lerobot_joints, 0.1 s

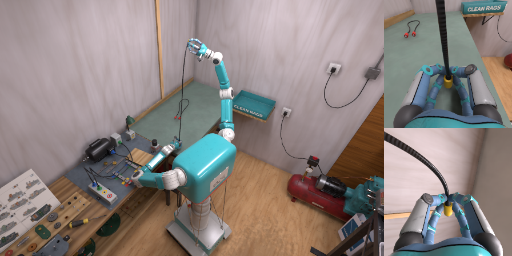R joints 131 67 -45 61 89 -47 40, 454 -267 1695, 78 49 38, -3 -57 82, 14, tips 0 -10 122, 9 0 122, 0 17 123, -18 0 124. L joints 54 25 -64 110 -144 30 -25, 401 -132 909, 26 -92 -30, -67 -39 63, 13, tips 0 10 120, 9 0 119, 0 -17 123, -19 0 123. Torso joints 385. Base. Camera -575 797 2226, 51 -56 -65, -72 -70 4
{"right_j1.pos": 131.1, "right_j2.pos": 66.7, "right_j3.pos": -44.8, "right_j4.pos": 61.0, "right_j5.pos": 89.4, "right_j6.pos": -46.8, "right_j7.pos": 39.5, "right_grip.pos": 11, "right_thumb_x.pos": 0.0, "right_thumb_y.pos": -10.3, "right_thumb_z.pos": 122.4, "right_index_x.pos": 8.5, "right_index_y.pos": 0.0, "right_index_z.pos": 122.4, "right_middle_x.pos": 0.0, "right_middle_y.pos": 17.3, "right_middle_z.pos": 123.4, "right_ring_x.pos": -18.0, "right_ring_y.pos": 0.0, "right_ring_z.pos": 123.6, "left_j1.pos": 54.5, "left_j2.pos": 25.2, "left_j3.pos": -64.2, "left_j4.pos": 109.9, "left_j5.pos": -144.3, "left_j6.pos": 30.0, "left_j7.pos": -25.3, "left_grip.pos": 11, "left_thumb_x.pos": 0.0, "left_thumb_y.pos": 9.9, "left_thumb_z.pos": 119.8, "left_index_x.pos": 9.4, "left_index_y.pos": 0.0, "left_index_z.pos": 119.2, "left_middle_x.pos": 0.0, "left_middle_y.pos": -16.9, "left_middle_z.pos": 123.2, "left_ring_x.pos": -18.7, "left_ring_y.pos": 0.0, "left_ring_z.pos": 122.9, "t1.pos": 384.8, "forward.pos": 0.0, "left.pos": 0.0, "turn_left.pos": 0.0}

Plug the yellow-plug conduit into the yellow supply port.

{"right_j1.pos": 131.1, "right_j2.pos": 66.7, "right_j3.pos": -44.8, "right_j4.pos": 60.9, "right_j5.pos": 89.4, "right_j6.pos": -46.8, "right_j7.pos": 39.6, "right_grip.pos": 0, "right_thumb_x.pos": 0.0, "right_thumb_y.pos": 13.4, "right_thumb_z.pos": 106.1, "right_index_x.pos": -20.4, "right_index_y.pos": 0.0, "right_index_z.pos": 97.2, "right_middle_x.pos": 0.0, "right_middle_y.pos": -18.7, "right_middle_z.pos": 97.5, "right_ring_x.pos": 18.6, "right_ring_y.pos": 0.0, "right_ring_z.pos": 97.9, "left_j1.pos": 54.5, "left_j2.pos": 25.2, "left_j3.pos": -64.2, "left_j4.pos": 109.9, "left_j5.pos": -144.3, "left_j6.pos": 30.1, "left_j7.pos": -25.3, "left_grip.pos": 0, "left_thumb_x.pos": 0.0, "left_thumb_y.pos": -9.4, "left_thumb_z.pos": 107.9, "left_index_x.pos": -17.9, "left_index_y.pos": 0.0, "left_index_z.pos": 100.4, "left_middle_x.pos": 0.0, "left_middle_y.pos": 19.5, "left_middle_z.pos": 97.3, "left_ring_x.pos": 18.7, "left_ring_y.pos": 0.0, "left_ring_z.pos": 97.8, "t1.pos": 384.8, "forward.pos": 0.0, "left.pos": 0.0, "turn_left.pos": 0.0}
